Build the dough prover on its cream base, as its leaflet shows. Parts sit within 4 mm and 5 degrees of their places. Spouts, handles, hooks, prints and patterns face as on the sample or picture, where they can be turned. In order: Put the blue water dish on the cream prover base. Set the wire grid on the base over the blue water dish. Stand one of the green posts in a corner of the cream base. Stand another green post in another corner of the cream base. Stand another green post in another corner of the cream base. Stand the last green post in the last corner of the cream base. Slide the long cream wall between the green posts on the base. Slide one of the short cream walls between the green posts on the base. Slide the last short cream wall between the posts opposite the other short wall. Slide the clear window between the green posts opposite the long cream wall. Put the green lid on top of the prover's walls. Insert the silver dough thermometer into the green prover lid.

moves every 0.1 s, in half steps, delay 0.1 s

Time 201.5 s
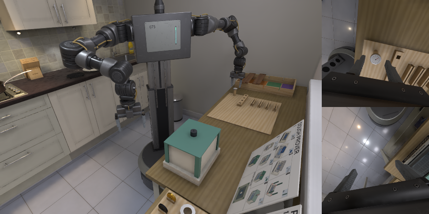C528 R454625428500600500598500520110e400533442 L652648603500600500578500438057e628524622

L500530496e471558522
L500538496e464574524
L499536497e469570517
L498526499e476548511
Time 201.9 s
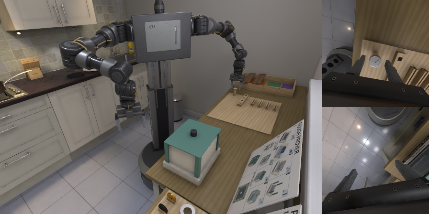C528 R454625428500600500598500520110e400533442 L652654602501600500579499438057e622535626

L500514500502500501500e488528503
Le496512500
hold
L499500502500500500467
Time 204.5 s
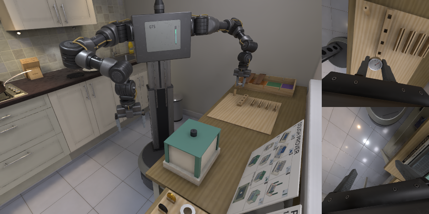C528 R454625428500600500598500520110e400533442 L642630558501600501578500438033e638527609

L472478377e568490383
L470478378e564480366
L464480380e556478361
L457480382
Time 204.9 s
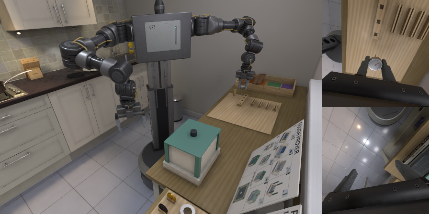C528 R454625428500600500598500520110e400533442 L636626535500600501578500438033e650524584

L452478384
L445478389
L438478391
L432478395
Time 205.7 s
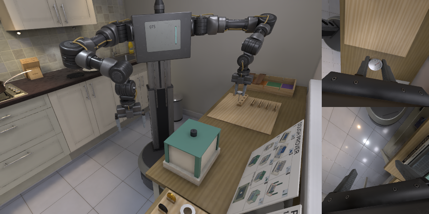C528 R454625428500600500598500520110e400533442 L610618495501600501578500438033e650521530

Re500502500 L410480411e448480367
L410480411e437476368
L412478412
L411478414
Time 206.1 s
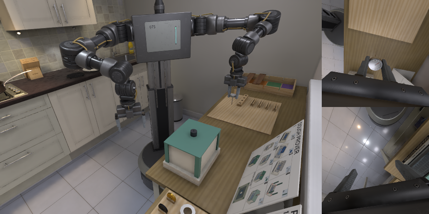C528 R454625428500600500598500520110e400534442 L593614478501600501579500438033e638517505

L411478414
L411480414
L412480412e413484413
L412480412
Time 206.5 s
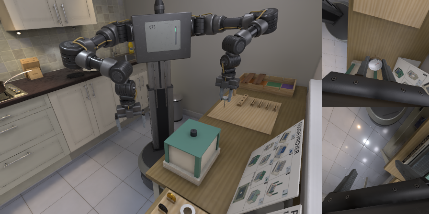C528 R454625428500600500598500520110e400534442 L575610462500600501579500438033e623515487

L410478411
L412478412
L412478412
L412480412
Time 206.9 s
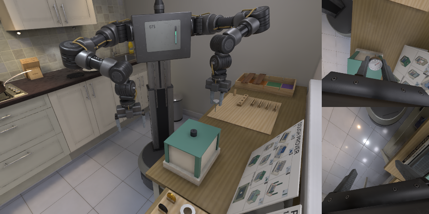C528 R453625428500600500598500520110e400533442 L558606445500600501579500438033e605512474

L412480412e389484450
L410480411e382480456
L413478413e379484463
L415480418e380494470
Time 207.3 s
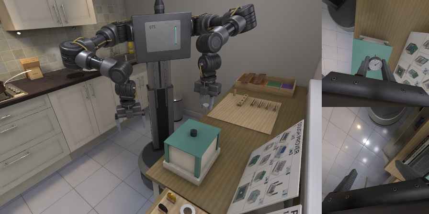C528 R454625428500600500598500520110e400534442 L540602428500600501578500438033e582510465

L425486426e383502478
L444506443e406514486
L464528463
L484538482
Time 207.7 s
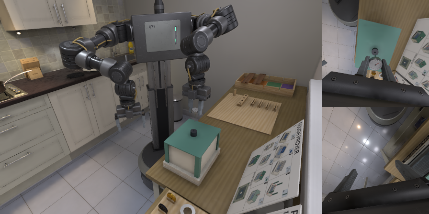C528 R453625428500600500598500520110e400534442 L528603417500600501578500438033e563512462

L497534492
L503522499500498500500
hold
hold
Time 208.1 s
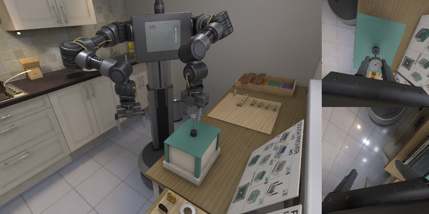C528 R454625428500600500598500520110e400534442 L528607416500600501579500439033e560516462

hold
hold
hold
hold
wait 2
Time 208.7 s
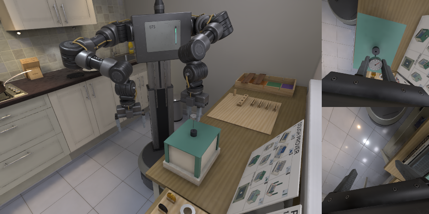C528 R454625428500600500598500520110e400534442 L528607416500600501579500439033e561516462

L503508503498500499500
L507516505
L507522505
L504524502
L501524503
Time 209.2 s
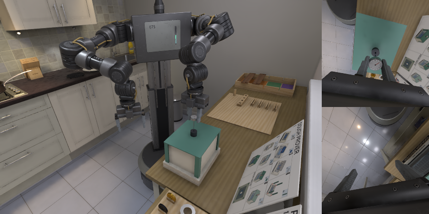C528 R454625428500600500598500520110e400534442 L528610416501600500579500439033e562518462

L499520502
L500512500
hold
hold
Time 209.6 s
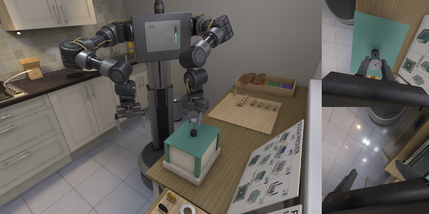C528 R453625428500600500598500520110e400534442 L528614416501600500579500439033e561520462

hold
L499508502
L500518500
L500536500
L500544500
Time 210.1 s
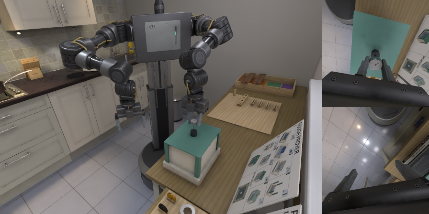C528 R453625428500600500598500520110e400534442 L529616416501600500579500439033e561523462

L500546500
L500538500498500499500
L500530500
L499522502
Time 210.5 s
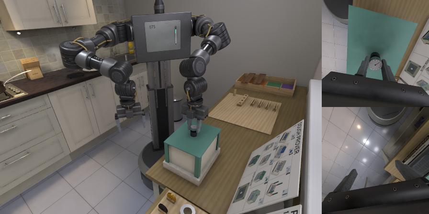C528 R454625428500600500598500520110e400534442 L528624416501600500579499439033e559528462

L500512500
hold
L502504501
hold
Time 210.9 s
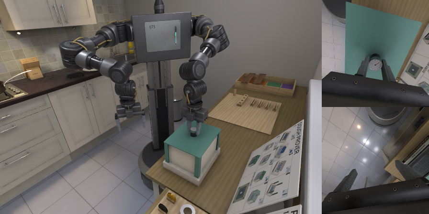C528 R453624428500600500598500520110e400534442 L528626416501600500579499439033e558529463

hold
L502502501500500500520
L502500501
hold
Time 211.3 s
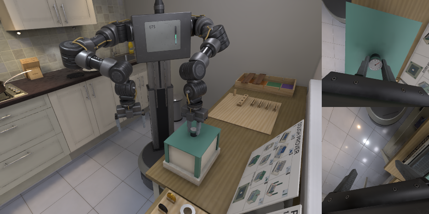C528 R453625428500600500598500520110e400534442 L529626416501600500579499439045e559529462

hold
hold
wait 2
L500490500
L500478500
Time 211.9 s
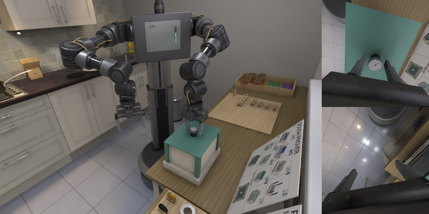C528 R453625428500600500598500520110e400534442 L529626416501600500579499439053e559529462

L500454500
L499436502e512448497
L500424500
L499424502
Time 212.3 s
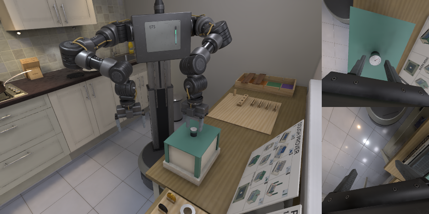C528 R454625428500600500598500520110e400533442 L528617416501600499579499439053e561520462

L499442502
L500460500
L500482500
hold
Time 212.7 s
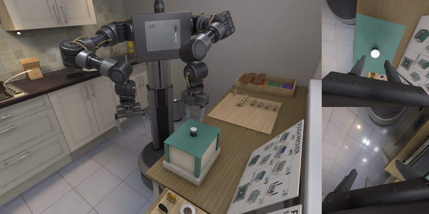C528 R454625428500600500598500520110e400533442 L528606416501600499579499439053e563515462

hold
hold
hold
hold
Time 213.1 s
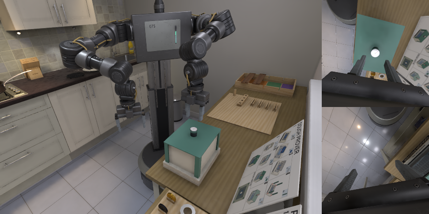C528 R453625428500600500598500520110e400533442 L528606416501600500579499439053e563515462

hold
hold
hold
hold
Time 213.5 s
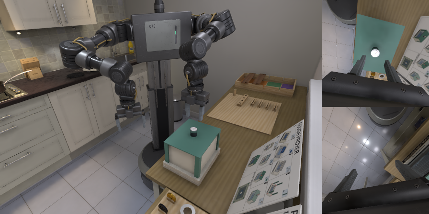C528 R453625428500600500598500520110e400533442 L528606416501600500579499439053e563515462

done
